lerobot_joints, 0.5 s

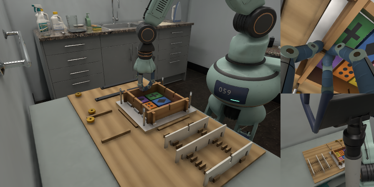R joints 38 35 114 0 25 -116, 333 -298 76, -3 -7 -100, 20 98 -7, 5, tips 0 -15 147, 4 5 145, -8 5 144. Torso joints 291. Base. Camera 900 217 446, -64 -61 -46, -69 73 -1
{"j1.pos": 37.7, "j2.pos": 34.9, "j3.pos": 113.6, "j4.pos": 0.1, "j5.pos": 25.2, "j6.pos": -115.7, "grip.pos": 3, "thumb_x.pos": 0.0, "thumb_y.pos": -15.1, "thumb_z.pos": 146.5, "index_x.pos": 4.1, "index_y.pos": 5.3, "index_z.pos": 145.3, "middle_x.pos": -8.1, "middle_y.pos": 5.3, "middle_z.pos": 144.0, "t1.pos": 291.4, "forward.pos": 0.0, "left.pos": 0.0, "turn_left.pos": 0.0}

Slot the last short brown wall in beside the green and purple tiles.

{"j1.pos": 37.8, "j2.pos": 35.0, "j3.pos": 113.6, "j4.pos": 0.1, "j5.pos": 25.1, "j6.pos": -115.8, "grip.pos": 19, "thumb_x.pos": 0.0, "thumb_y.pos": -24.0, "thumb_z.pos": 146.4, "index_x.pos": 19.3, "index_y.pos": 12.4, "index_z.pos": 145.9, "middle_x.pos": -17.1, "middle_y.pos": 9.8, "middle_z.pos": 145.6, "t1.pos": 291.3, "forward.pos": -0.1, "left.pos": -0.1, "turn_left.pos": 0.0}
